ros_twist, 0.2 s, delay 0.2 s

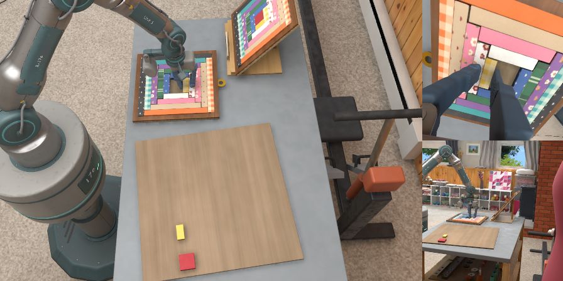R 401 361 29, 5 1 -100, -98 -21 -5, 25. Base. Camera 693 -458 1163, -12 47 -88, 98 18 -4

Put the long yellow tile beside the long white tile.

twist: {linear: {x: -0.010, y: -0.002, z: 0.056}, angular: {x: 0.00, y: 0.00, z: 0.00}}
gripper: {position: 0.025}
cmd_vel: {linear: {x: 0.000, y: 0.000}, angular: {z: 0.00}}
